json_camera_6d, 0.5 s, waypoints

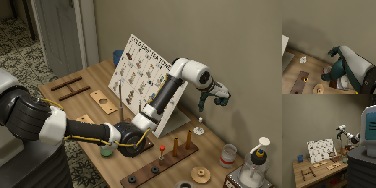R 266 42 1289, -2 74 67, 90 -28 33, 76, tips 15 2 124, 24 92 126, 6 93 125, -10 40 66, -21 39 59. Base. Camera 1148, 0 -74 -67
{"arm": {"position": [0.266, 0.042, 1.289], "rotation": [-0.431, -0.609, 0.666, 0.902, -0.275, 0.332], "gripper": 0.076, "thumb": [0.015, 0.002, 0.124], "index": [0.024, 0.092, 0.126], "middle": [0.006, 0.093, 0.125], "ring": [-0.010, 0.040, 0.066], "little": [-0.021, 0.039, 0.059]}, "base": [0.000, 0.000, 0.000]}

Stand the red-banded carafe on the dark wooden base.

{"arm": {"position": [0.346, 0.177, 1.306], "rotation": [-0.345, -0.630, 0.696, 0.938, -0.231, 0.256], "gripper": 0.076, "thumb": [0.015, 0.002, 0.124], "index": [0.023, 0.092, 0.126], "middle": [0.006, 0.093, 0.125], "ring": [-0.010, 0.040, 0.066], "little": [-0.021, 0.039, 0.059]}, "base": [0.000, 0.000, 0.000]}
